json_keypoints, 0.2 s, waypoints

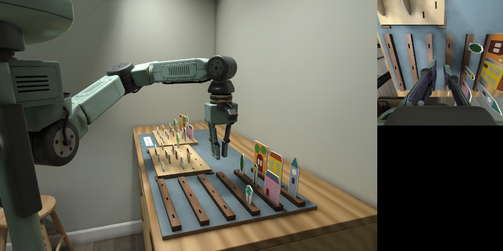R 572 -293 131, 0 0 -100, 71 -71 0, 16. Base. Camera -54 -545 369, 84 49 -23, 50 -87 -1
{"arm": {"points": [571.2, -293.3, 250.5, 558.8, -280.1, 130.5, 584.4, -305.5, 130.5]}, "base": [0.0, 0.0, 0.000]}

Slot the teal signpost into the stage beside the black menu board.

{"arm": {"points": [542.1, -340.4, 247.5, 529.6, -327.8, 127.5, 555.1, -353.2, 127.5]}}
